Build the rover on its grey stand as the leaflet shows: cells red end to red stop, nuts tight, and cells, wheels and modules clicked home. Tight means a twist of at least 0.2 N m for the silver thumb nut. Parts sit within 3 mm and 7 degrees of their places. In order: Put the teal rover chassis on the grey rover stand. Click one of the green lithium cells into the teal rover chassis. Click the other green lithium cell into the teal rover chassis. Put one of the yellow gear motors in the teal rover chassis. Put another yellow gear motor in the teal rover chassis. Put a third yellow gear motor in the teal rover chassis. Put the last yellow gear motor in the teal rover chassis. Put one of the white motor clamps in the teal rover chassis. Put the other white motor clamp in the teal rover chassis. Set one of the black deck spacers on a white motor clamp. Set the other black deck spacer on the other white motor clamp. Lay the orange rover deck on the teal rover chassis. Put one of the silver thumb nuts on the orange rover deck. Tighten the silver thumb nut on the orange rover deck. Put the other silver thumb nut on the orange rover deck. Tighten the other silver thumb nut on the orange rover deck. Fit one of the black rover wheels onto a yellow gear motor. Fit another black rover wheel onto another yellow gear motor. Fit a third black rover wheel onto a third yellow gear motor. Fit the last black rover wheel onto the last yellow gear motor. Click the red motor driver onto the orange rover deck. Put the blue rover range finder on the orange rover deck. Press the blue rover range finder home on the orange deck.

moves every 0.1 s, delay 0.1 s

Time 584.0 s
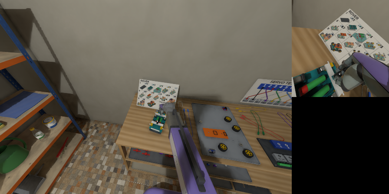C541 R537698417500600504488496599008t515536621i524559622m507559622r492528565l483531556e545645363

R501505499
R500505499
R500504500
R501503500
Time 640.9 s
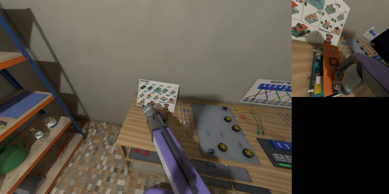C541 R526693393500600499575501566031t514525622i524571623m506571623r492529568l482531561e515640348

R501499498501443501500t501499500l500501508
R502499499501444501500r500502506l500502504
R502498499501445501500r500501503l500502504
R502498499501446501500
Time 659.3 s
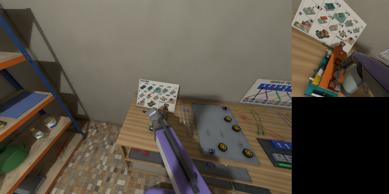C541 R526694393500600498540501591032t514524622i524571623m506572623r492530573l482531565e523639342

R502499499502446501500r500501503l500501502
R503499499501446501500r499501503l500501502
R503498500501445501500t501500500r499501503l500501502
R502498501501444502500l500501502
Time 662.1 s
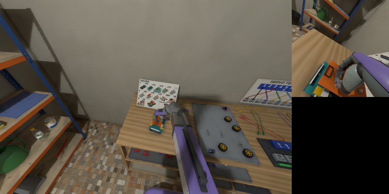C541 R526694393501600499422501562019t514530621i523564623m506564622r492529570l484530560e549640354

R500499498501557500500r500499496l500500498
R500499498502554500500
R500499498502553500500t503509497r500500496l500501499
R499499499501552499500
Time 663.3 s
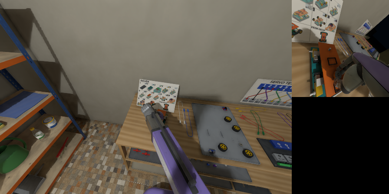C541 R526694393499600501599501515018t515531621i523565623m506564623r492528565l483531557e508640360

R500499500499556499500
R500499500499545499500
R500498500499531500500
R501498500499517500500
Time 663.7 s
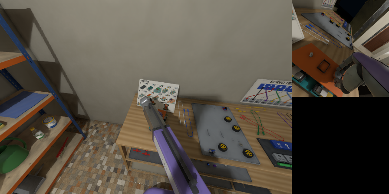C541 R526694393500600501589500454018t515531621i523565623m506564623r492528565l483531557e506641377

hold
hold
hold
R501498499500498500500t501505499i500496499m500497499
R501498499500493500500t500501500i500499500m500499500r500500499
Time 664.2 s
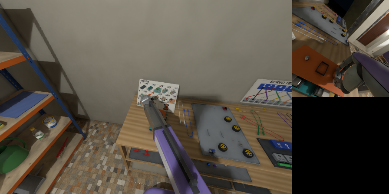C541 R526694393500600500586500449018t515531621i523565623m506564623r492528565l483531557e507641379

R501498499500475500500t500499500i500501500m500501500r500500499
R500498499500455500500r499500500
R500498499500444500500t500499500i500501500m500501500r499500500
R501498498500442500500i500501500m500501500r500500499
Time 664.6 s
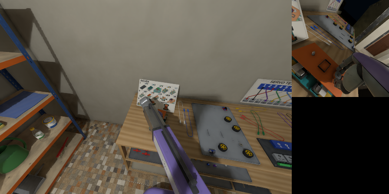C541 R526694393500600500599500489022t515529622i524566623m506565623r491528565l483531557e506640366

R501499498501441500500t500496500i500505500m500505500r500500499
R501499498501440500500
R501499498501441500500t500497500m500504500r500500503l499501504
R501499498501442501500t500498500l500500508
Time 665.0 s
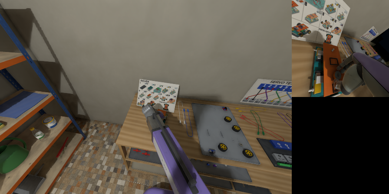C541 R526694393500600499575501566029t515526622i524570623m506570623r492528566l483531557e516640347

R502499498501443501500r500502508l500500510
R502498499502445501500m501500500l500500506
R502498500502447501500
R502499500501448501500r500501503l500501502
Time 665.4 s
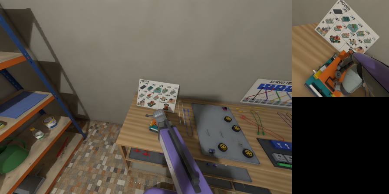C541 R526694393501600499507501600032t515524622i524571623m506571623r492530574l482531566e533639341

R502499500500445502500r500501503l500501502
R502499500500443502500l500501502
R501498501501442502500l500501503
R500498501500441502500l500500503
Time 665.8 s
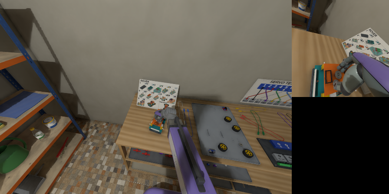C541 R526694393502600500436501577032t515524622i524571623m507571623r492531577l482532568e548640351

R501498501499441502500r500500501l500500501
R501499500499441501500l500500501
R501499500499441501500
R500499500499441501500
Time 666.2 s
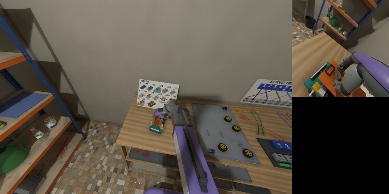C541 R526694393501600501400501506032t515524622i524571623m507571623r492531578l482532570e552640372

R500499500498441501500
R500500500498442500500i500499500
R500500500499454500500t500503500i500495500m500496500
R500499500499475500500t500504500i500494500m500495500
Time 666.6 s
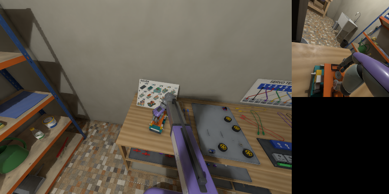C541 R526694393500600501427501432031t515524622i524570623m507571623r492531578l482532570e543641390

R500499499t500504500i500494500m500495500
R501499499499500500500t500504500i500496500m500495500
R501500499499502500500t500504500i500499500
R501500499500502500500t500504500m500499500
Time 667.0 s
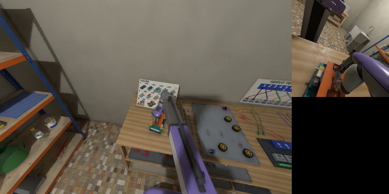C541 R526694393500600500436500423021t515529622i524565623m507565623r492531578l482532570e542641392

R501499499500515500500t501503499i499495499m500498499r500500499
R501499499500536500500t501507498i499493499m499495498r500499497l501500498
R501500499500552500500t502511496i499491498m499493497r500499496l502499496
R502499498500558500500r500499496
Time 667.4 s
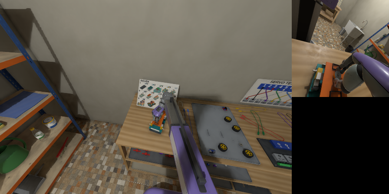C541 R526694393501600500415500447019t515530622i524564623m506564623r492531577l482532569e549641384

R502499498501559501500r500499496l502499496
R501499498501560501500r500499496l501499496
R501499498501560501500r500499496l501499496
R501499498501559500500r500499496l501499496
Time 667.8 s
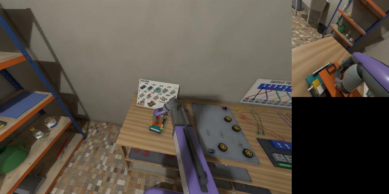C541 R526694393500600499403501526018t514530621i524564623m506564622r492529573l483531563e552641362

R501499498501559500500r500499496l501500497
R500499498501559500500r500499496l500500498
R500499498501557500500r500499496l500500498
R500499498502555499500
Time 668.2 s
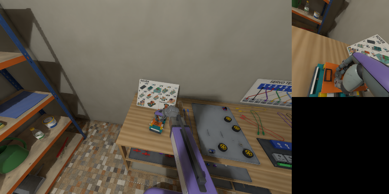C541 R526694393500600498453501588018t514530621i524564623m506564623r492528568l484530559e542640344

R499499498502553499500
R499499499501553499500r500500497l500501499
R499499499501554499500
R500499499501556499500
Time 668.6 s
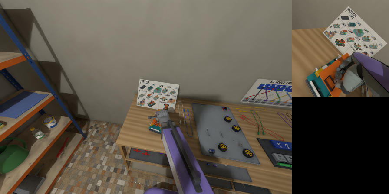C541 R526694393499600499526501597018t514531621i524564623m506564623r492528566l483530557e526640341

R500498500501554499500
R499498500500545499500
R499499500500535499500
R500499499500530499500
